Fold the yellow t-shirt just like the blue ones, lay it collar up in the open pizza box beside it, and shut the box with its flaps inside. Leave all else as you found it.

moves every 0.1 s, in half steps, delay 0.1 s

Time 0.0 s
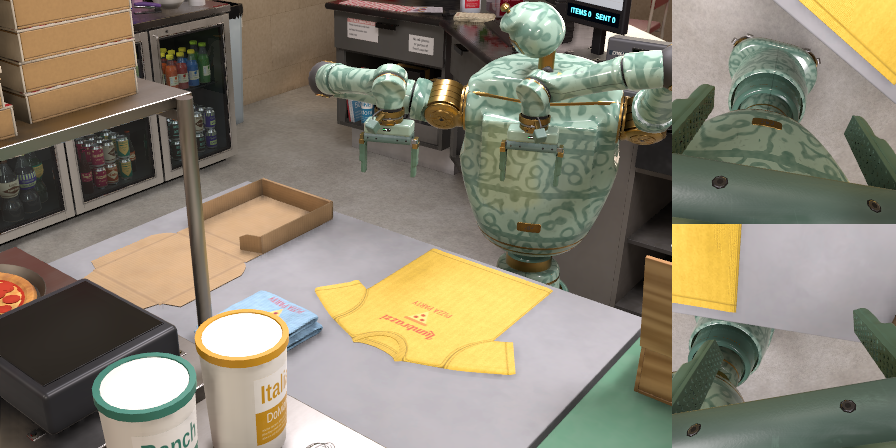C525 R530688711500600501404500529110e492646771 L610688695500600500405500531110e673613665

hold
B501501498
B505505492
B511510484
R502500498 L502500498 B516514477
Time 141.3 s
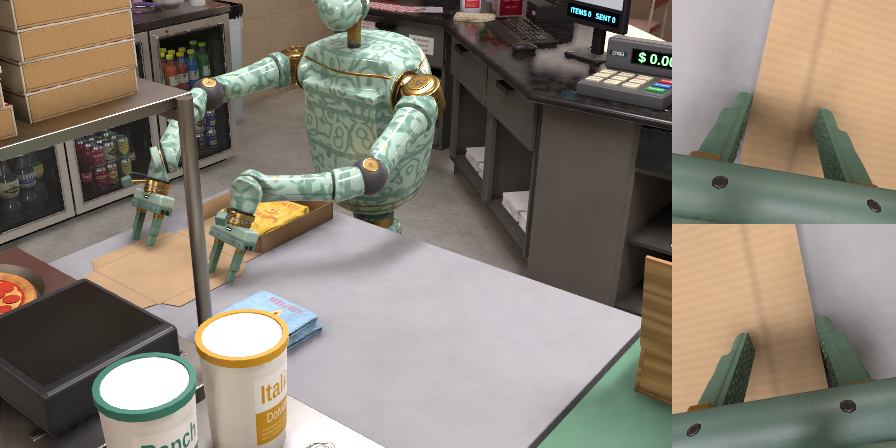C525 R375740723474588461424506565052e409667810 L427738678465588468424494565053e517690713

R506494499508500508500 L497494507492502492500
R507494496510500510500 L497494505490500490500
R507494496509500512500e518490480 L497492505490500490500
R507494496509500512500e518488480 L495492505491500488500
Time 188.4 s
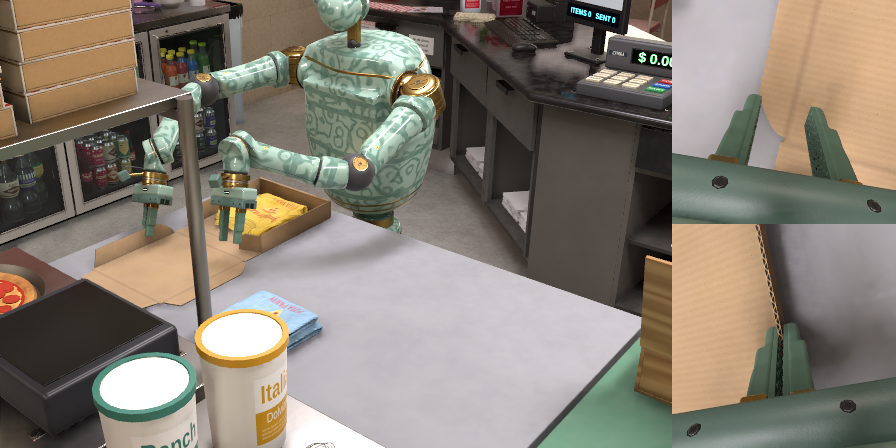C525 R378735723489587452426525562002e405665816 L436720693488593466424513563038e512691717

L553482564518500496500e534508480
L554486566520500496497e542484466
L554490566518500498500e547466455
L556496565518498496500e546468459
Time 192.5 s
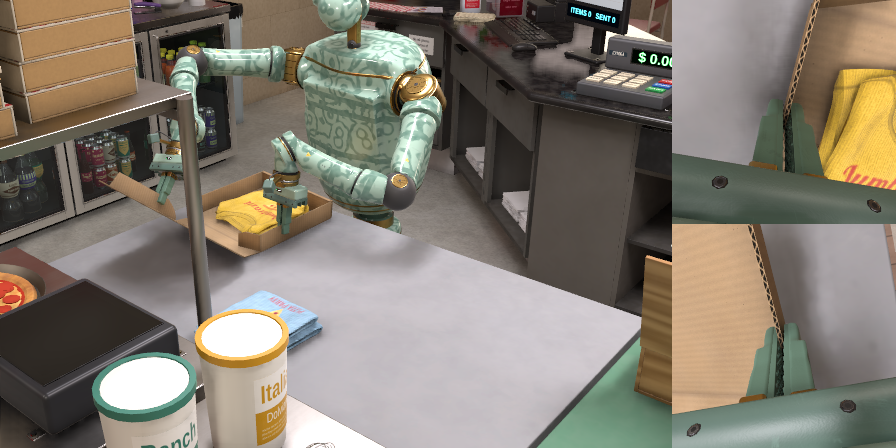C525 R386715734471565430414515550003e394652840 L463733725490599490424499565004e535699709

R528482523488496511500
R528484523490496510500 L500500498498498498505
R528486524490496510500
R528488526490496510500 L498500500498498498505
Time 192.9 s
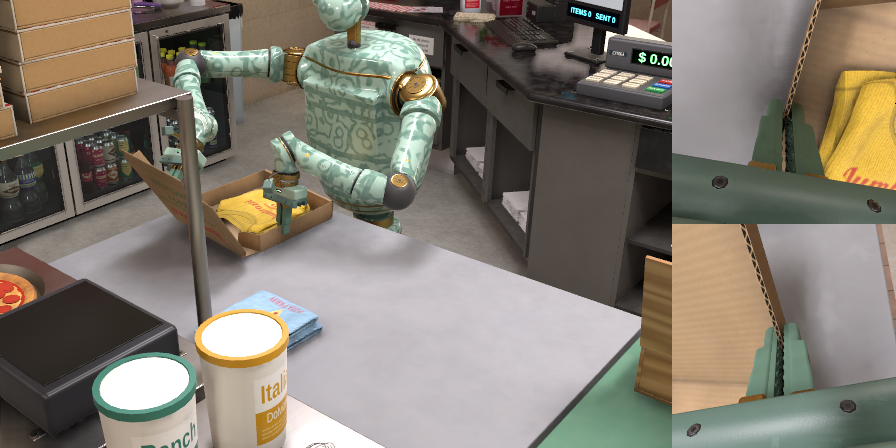C525 R391712739465556425412509547003e393656847 L463733725491599490425499566005e535699709

R528490526488496511508 L498500500
R530492526489496513500 L498500500498498498505
R528494524490498512500e497518523
R528496524490498510500e499518521 L498500498498498500505
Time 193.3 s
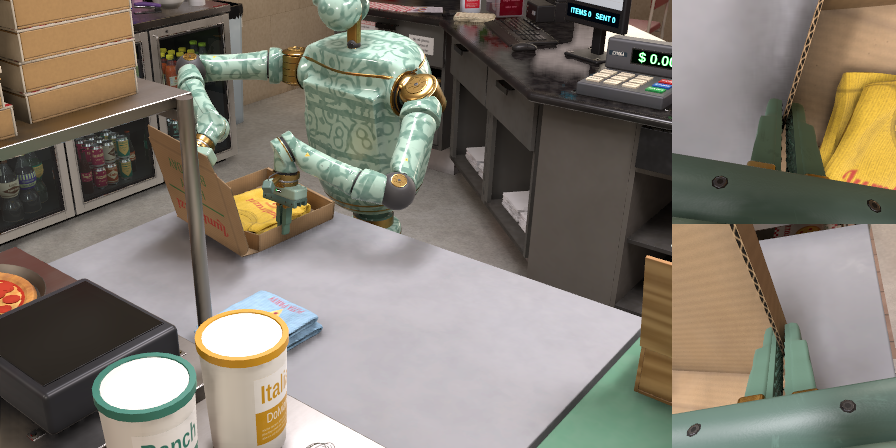C525 R395710745460546421411503546004e392660852 L463733725491599490425500566006e534699709

R528500523490496510500e499520521
R527502521492496508508 L498500498498496500505
R521502514495498503500
R514500509498498502508 L498498498496496499505
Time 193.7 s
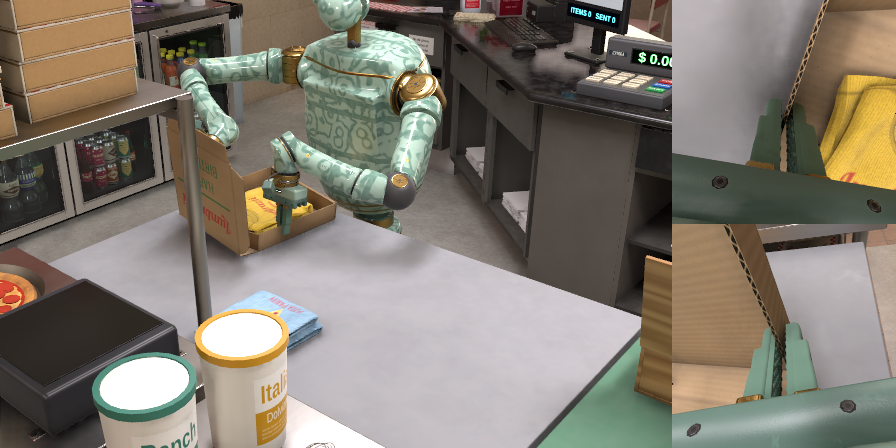C525 R399709749457538418411499546006e392664855 L463733725490599491425499566007e535699709

R511500504
R507500503500498498500 L498500500
hold
hold
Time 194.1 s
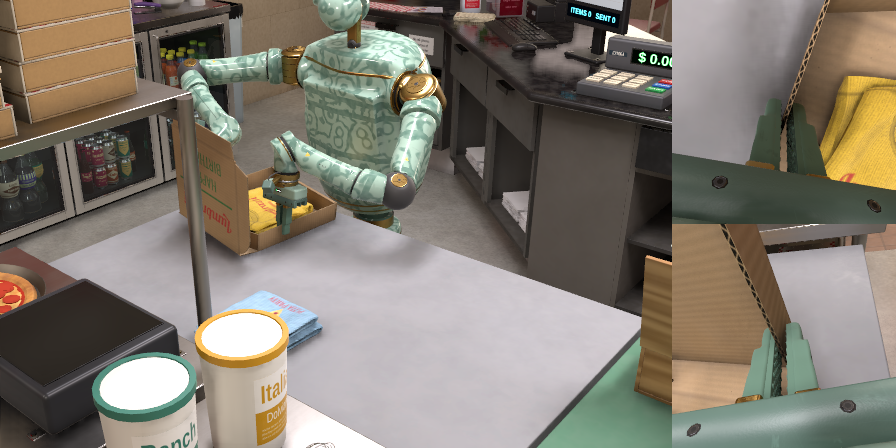C525 R399709750457537418411498545006e392665856 L463733725491599490425500566007e534699709

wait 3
R504504499
R502506498502498498500
R499512494505498495500
R496516493507500494500
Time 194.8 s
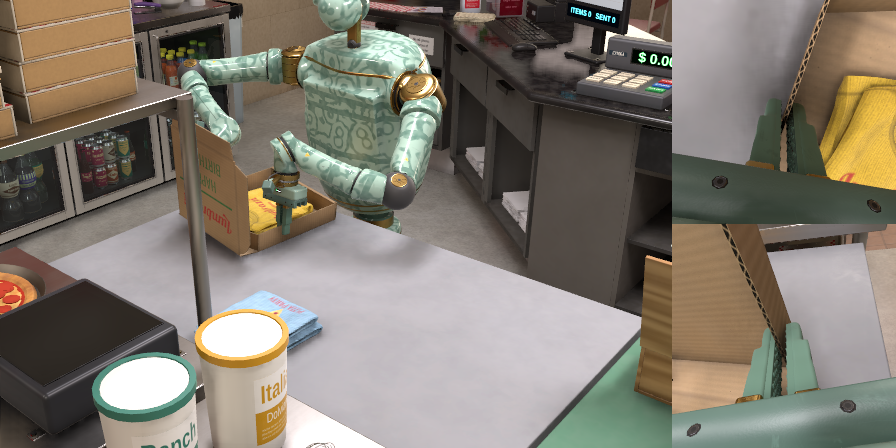C525 R399711749458539418411499545006e392665855 L463733725491599490425500566007e534699709

R494520491507500494500
R492522492507498496500
R490522492507498496500 L498498500500498500500
R490522492507498496508 L498500500500498500505
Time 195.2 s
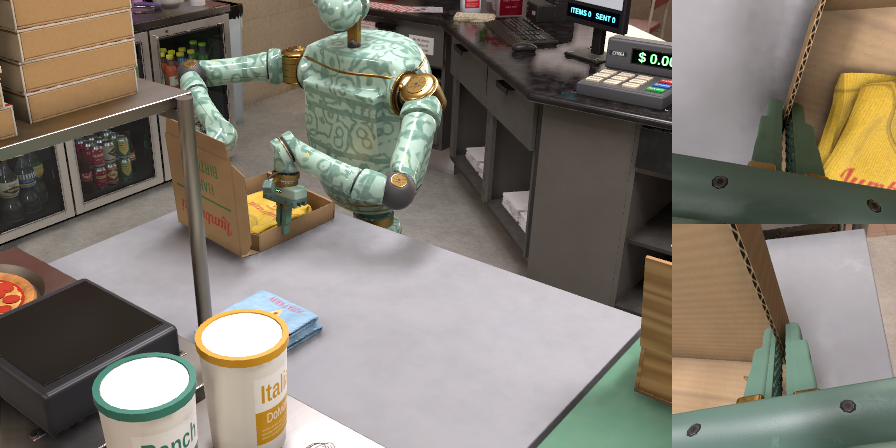C525 R397715747459544420411499545005e392665853 L463733725491599490425500566005e534699709

R492520494507500496500 L500500500
R492516494507500496508e501492487
R495512495e501492487 L500500502498498498505
R498506498502500500508
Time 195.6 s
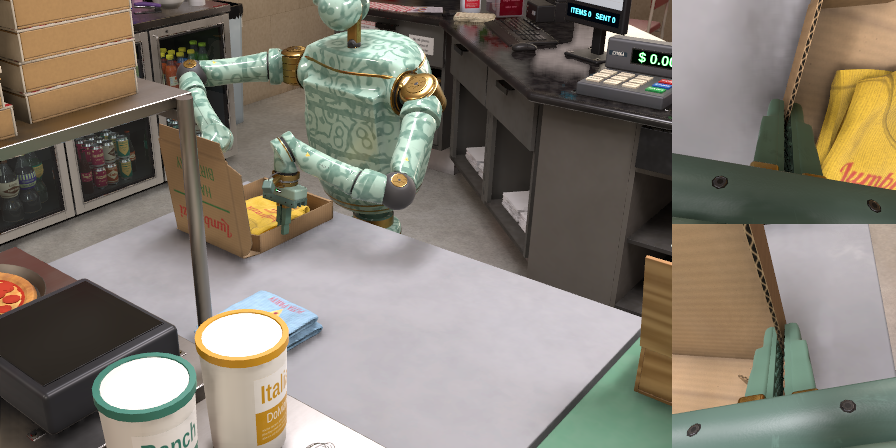C525 R395718746460548422411500545004e392664851 L463733725491599490424500566003e534698710

R498506500
L500500500500498500500
R500502500502500502508
hold
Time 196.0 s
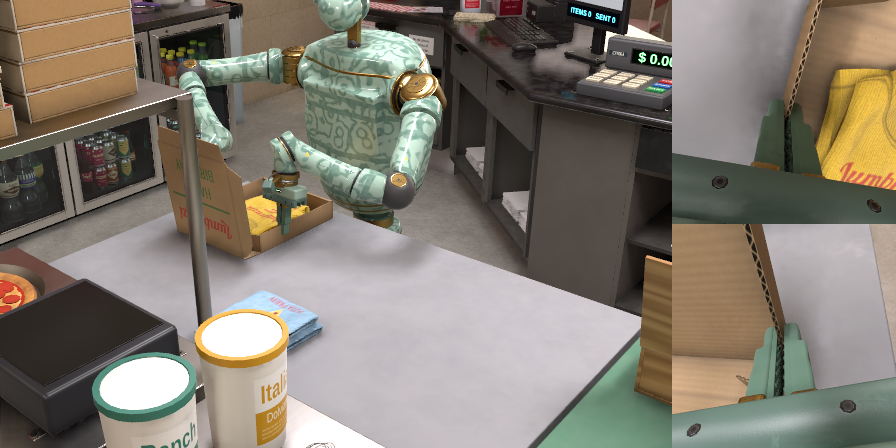C525 R395719746460548422411500545003e392664851 L463733725491599490424500565003e534698709

hold
L500500500500498500510
L500500500500500500504
hold
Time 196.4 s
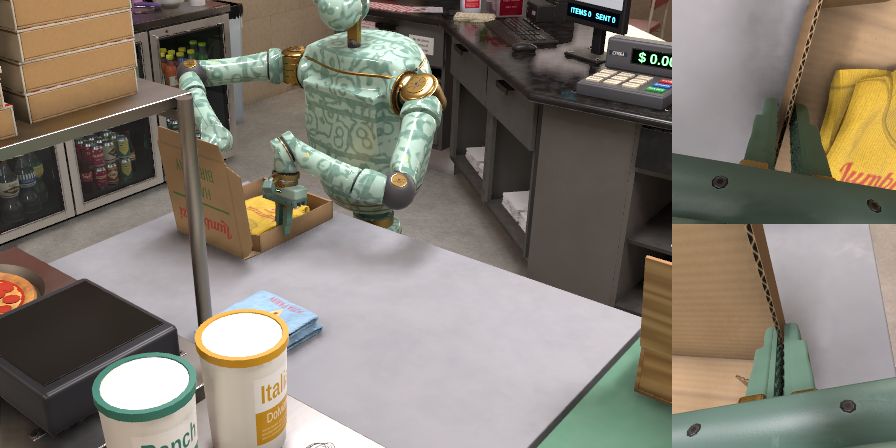C525 R395719746460548422411499545003e392664851 L463733725491599490424500565005e534699709

L500498500500498500509
hold
hold
L500496500498500500507
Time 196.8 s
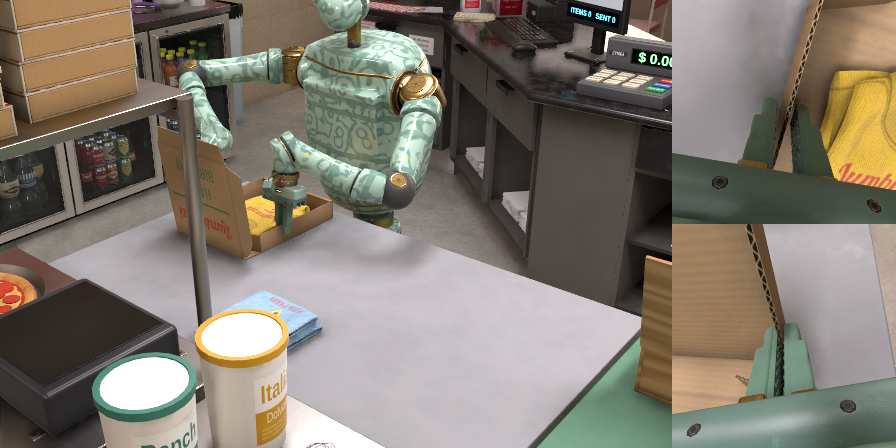C525 R395719746460548422411499545003e392664851 L463733725491599490424500565014e534698709

L500486500
L498472500500502502500
L496456501500500508500
L490446502499500513500e498480490
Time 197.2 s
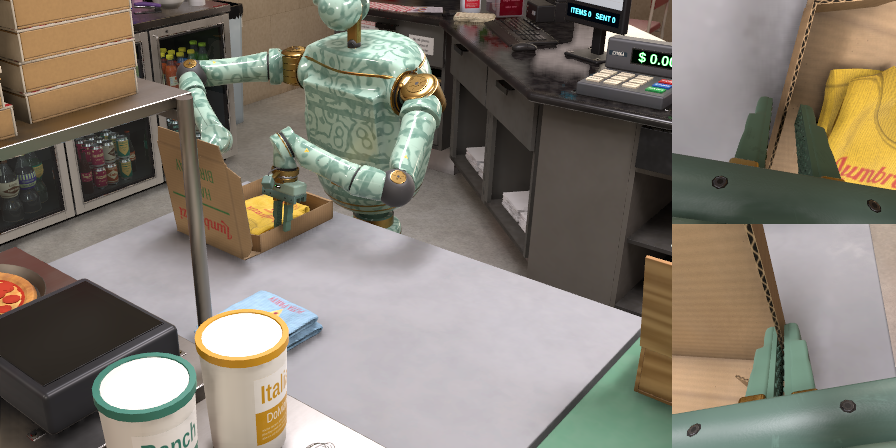C525 R395719746460549422411499545003e392664851 L462727725488599489424498565021e534695708

L474458510500500516500e488498503
L455476518499498521496e477516515
L444490523499498521500e471524525
L440492524498498519500e465526528
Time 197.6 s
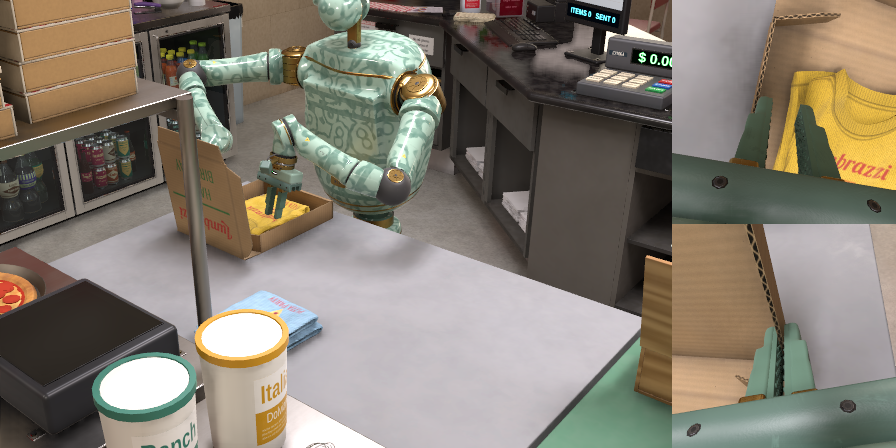C525 R395719746460549422411499545003e392664851 L454721728475596488424488564021e530697710

L440496524498498519500e466526532
L441500521498498519500e469528534
L443510519498498519496
L447522518498498517500
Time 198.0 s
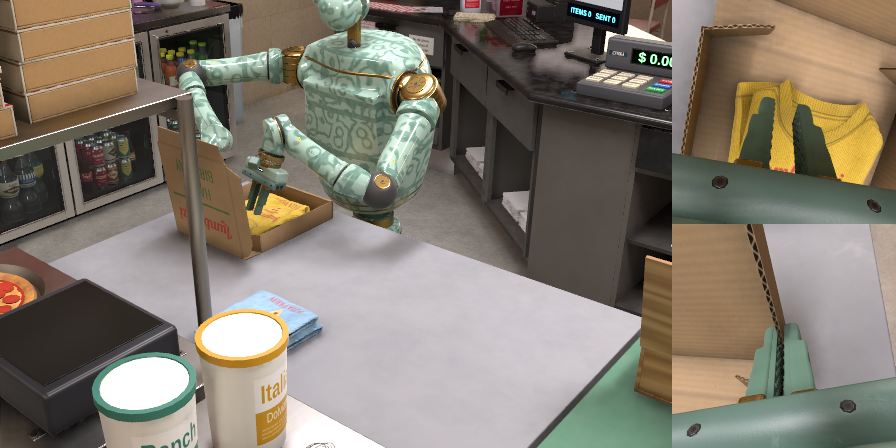C525 R395719746460549422411499545003e392664850 L441721733463592487425479563013e523702717

L452534515498498517496
L459542511497498515500
L469542509497498513497
L477538507498498509500
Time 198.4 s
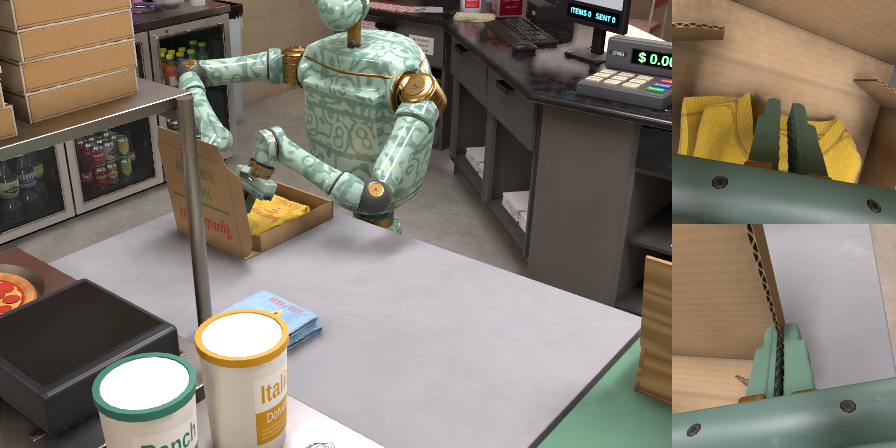C525 R395719746460549422411499545003e392664851 L432729735454587484427473562000e521709723

L485530505499500506500
L492518502499500504500
hold
L500502500
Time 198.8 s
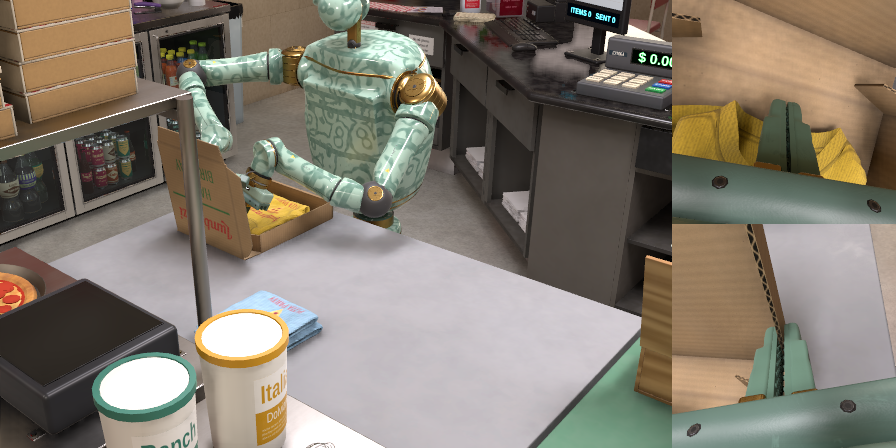C525 R395719746460549422411499545003e392664851 L429734736452586484427471562000e522711725

hold
hold
L500502500
L500504500
L498508500
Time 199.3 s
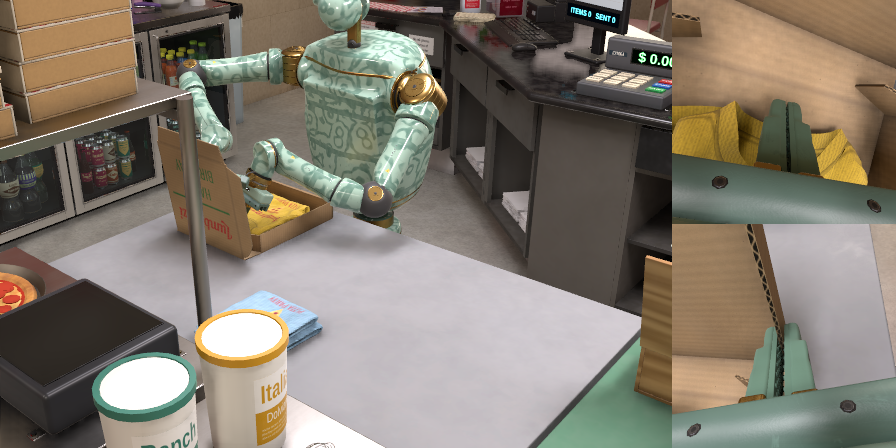C525 R395719746460549422411499545003e392664851 L429734736452586484427471562000e522711725

L498512500
L498514498
L498512498
L498508500
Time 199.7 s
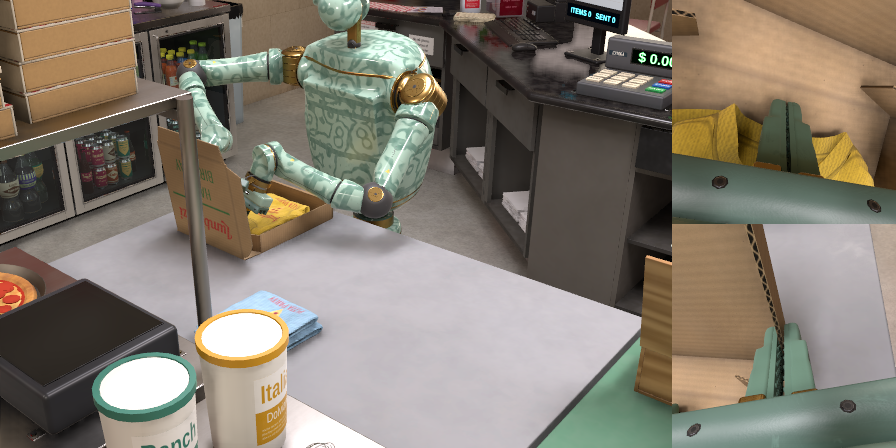C525 R395719746460549422411499545003e392664851 L428737735451586484427471562000e522712726

L498506500
hold
hold
hold
R500500502500494500506
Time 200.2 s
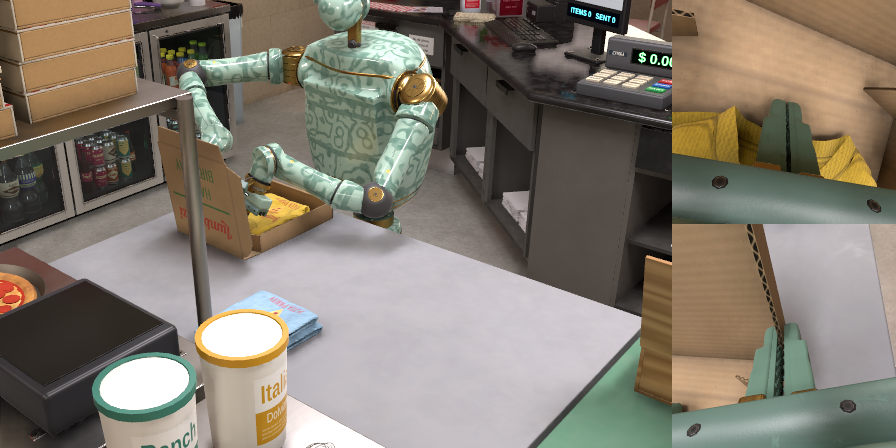C525 R395719746460548422411499545003e392664851 L428737735452586484427471562001e522712726

R498500502500488500500
R497500503500480498500
R494500501500474498500
R495502503500468498500
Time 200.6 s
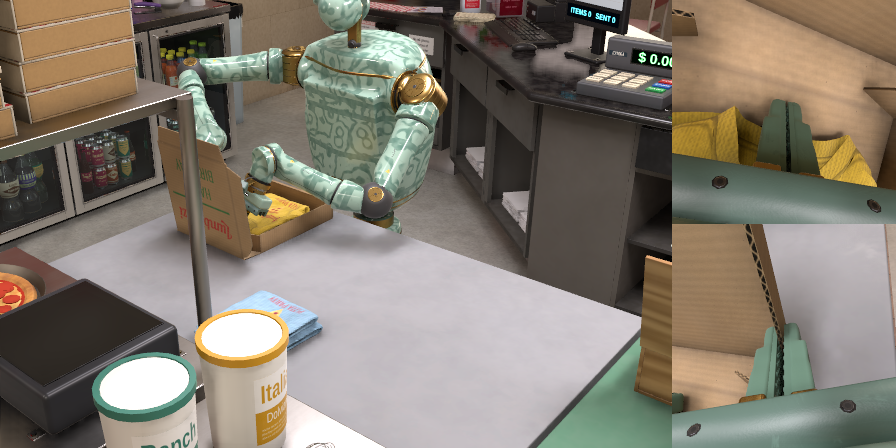C525 R394719746472548417406502533003e392663855 L428737735451586484427471562001e522712726

R495502503500466500500
R495502503500466500500
R494502501500468498500
R494500501498468498500
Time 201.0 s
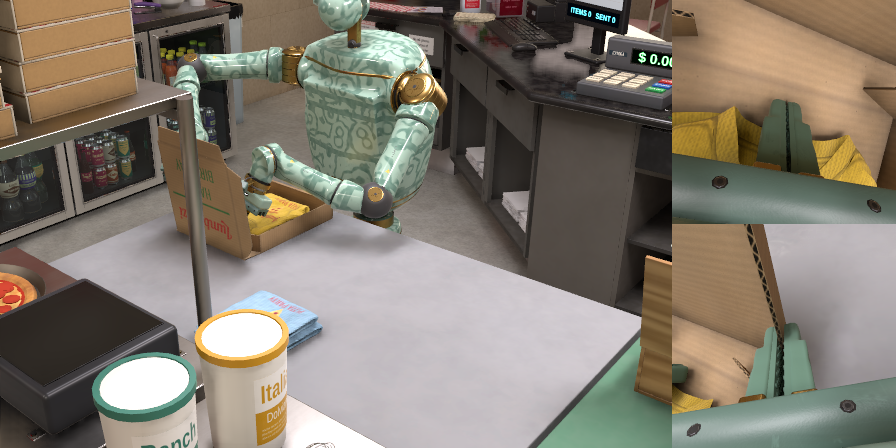C525 R393719746495547412400504508003e391661860 L428737735451586484427471562000e522712726

R494500501498468498500
R492502500498468498500
R492502500498468500500
R493500497498468500500
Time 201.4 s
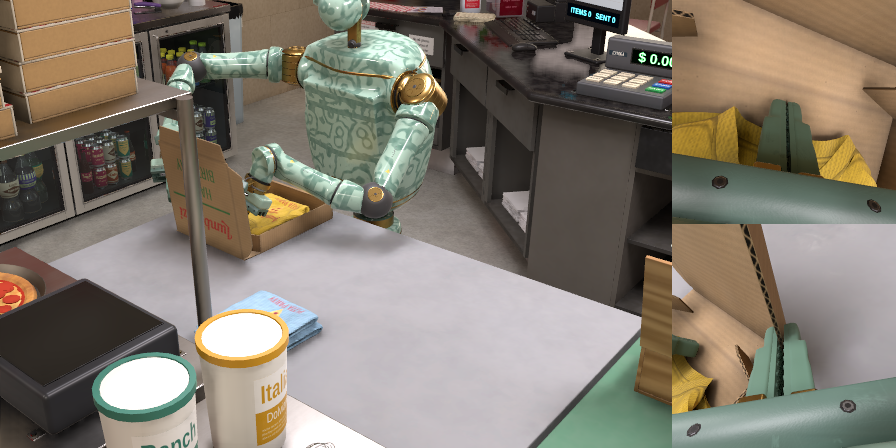C525 R391719746518545413402506483003e391660858 L428737735451586484427471562000e522712726

R493500497498468498500
R493500497498468498500
R493502497496468499500
R493502497496468499500
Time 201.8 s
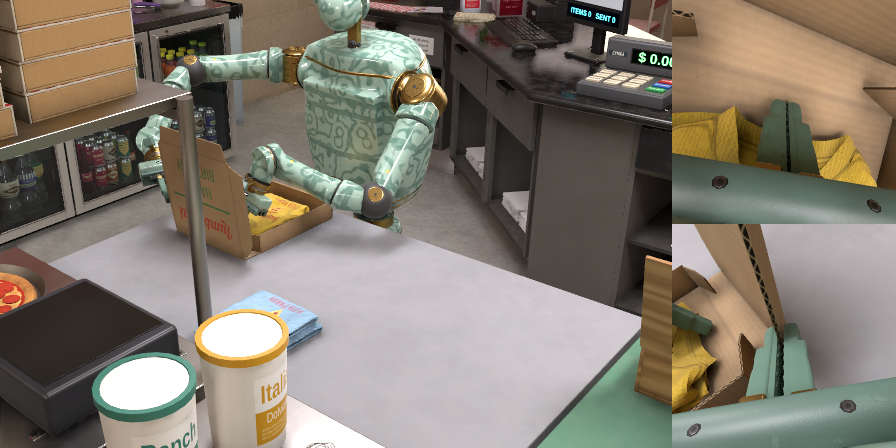C525 R390719746540543419409507459003e392662850 L428737735451586483427471562000e522712726

R493500497498468498500
R493500495498470498500
R495500497496476499500
R497500497496484499500
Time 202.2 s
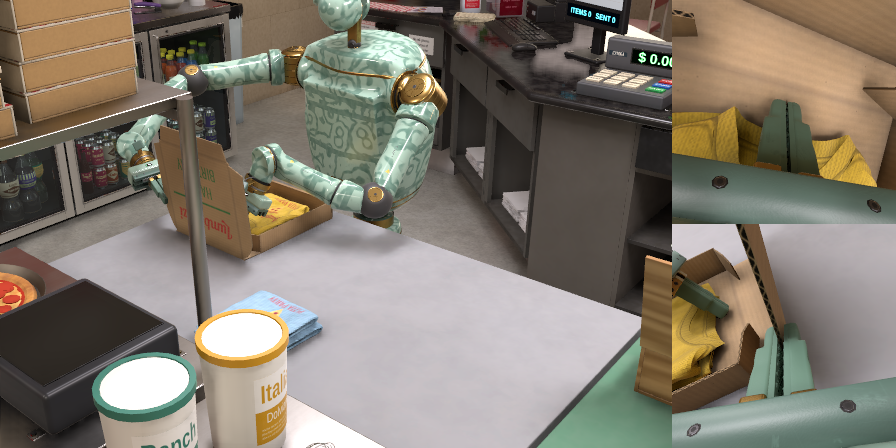C525 R389719745558541430421508440003e395667838 L428737735451586484427471562000e522712726

R498500498498490498500
R500500498498494500500
hold
hold
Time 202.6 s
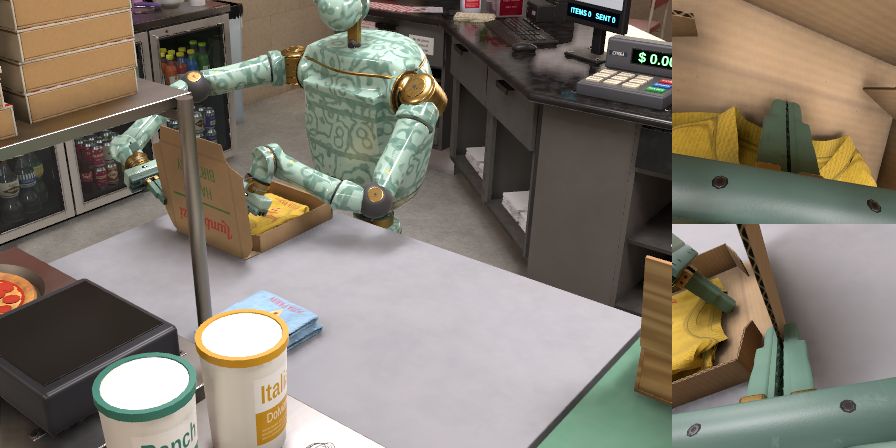C525 R389720745562540432424508436003e396668835 L428737735451586484427471562000e522712726

R500500500498500500510 L502500502
R500500500500500500512 L502492502
L505478503502500498500
R502496500498500500507 L506464507502500498500
L510454518503502497500
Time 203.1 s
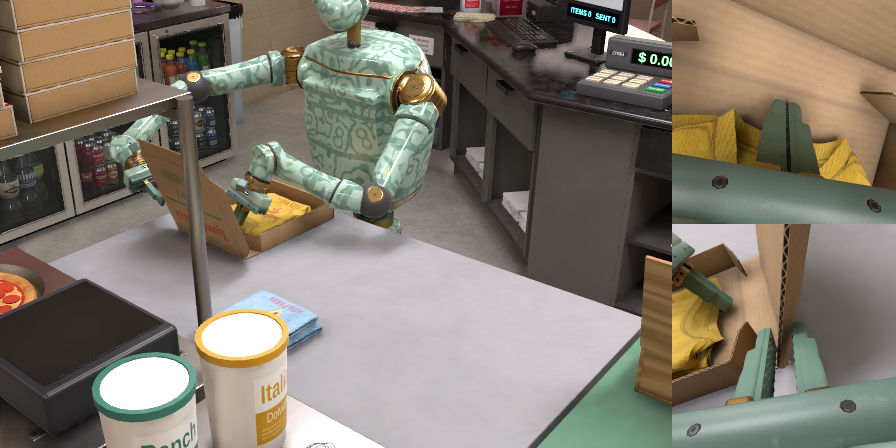C525 R388720745562540432424508436022e396668835 L429734736452586484427471562000e521711725

L514448528505502497500
R502490500497500497500 L518450537506502499500
R502482498497500495500 L519456547504502501500
R501478496496500493500 L521464557504502501500
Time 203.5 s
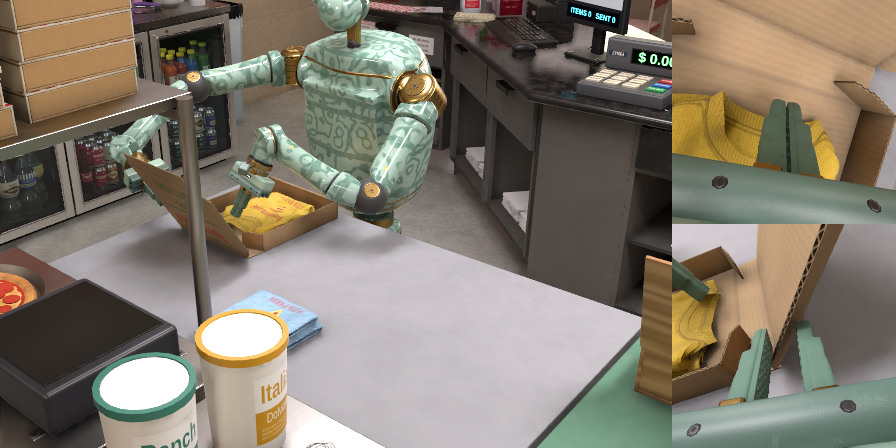C525 R388718745562538432424508436022e396668835 L432724742453587488428470562000e518708725

R501474496494500493500 L522470561506500501500
R501474496494498493500 L524474560506500501500
R501474496494498493500 L522476561507502503500
R503476495494500493500 L522480563
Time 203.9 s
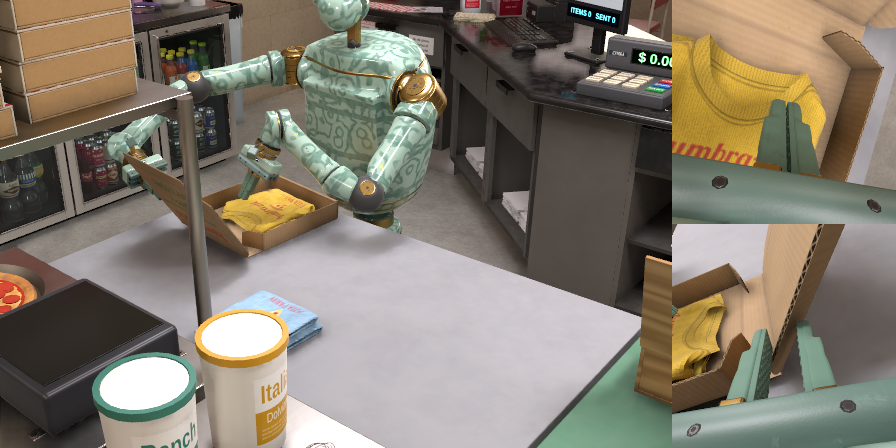C525 R388713744564533431425510435022e396669834 L437718755452587492429466561000e516707726

R501476496494500493500 L523484565506502501500
R502476498494500493500 L521486565506502501500
R503476495494500493503 L521490565508502498500
R501474496494500493500 L522498569507502496500e477496517
